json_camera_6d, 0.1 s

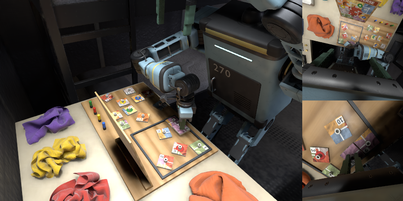R 133 108 835, 0 79 61, -2 -61 79, 12. L 61 -212 540, -1 79 61, -54 -51 67, 110. Base. Camera 637, 1 -79 -61
{"right": {"position": [0.133, 0.108, 0.835], "rotation": [-1.000, 0.010, -0.012, -0.015, -0.607, 0.794], "gripper": 0.012}, "left": {"position": [0.061, -0.212, 0.540], "rotation": [-0.840, 0.326, -0.433, -0.542, -0.513, 0.665], "gripper": 0.110}, "base": [0.000, 0.000, 0.000]}

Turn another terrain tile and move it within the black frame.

{"right": {"position": [0.133, 0.112, 0.838], "rotation": [-1.000, 0.009, -0.012, -0.016, -0.607, 0.794], "gripper": 0.006}, "left": {"position": [0.061, -0.212, 0.540], "rotation": [-0.840, 0.326, -0.433, -0.542, -0.513, 0.665], "gripper": 0.110}, "base": [0.000, 0.000, 0.000]}
